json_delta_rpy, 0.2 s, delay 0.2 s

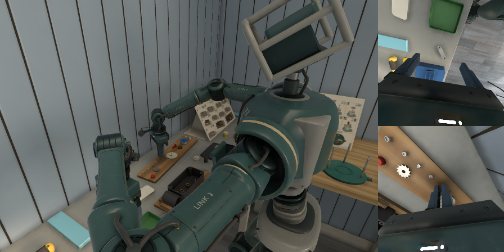R 571 -80 892, -1 0 -100, 88 -47 -1, 6. L 327 366 1028, 0 0 -100, -100 -1 0, 99. Base. Camera -48 632 1494, 48 -76 -43, -84 -54 1

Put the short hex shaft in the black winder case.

{"right": {"position": {"x": -12.0, "y": 7.3, "z": 33.2}, "grip": 0.00}}
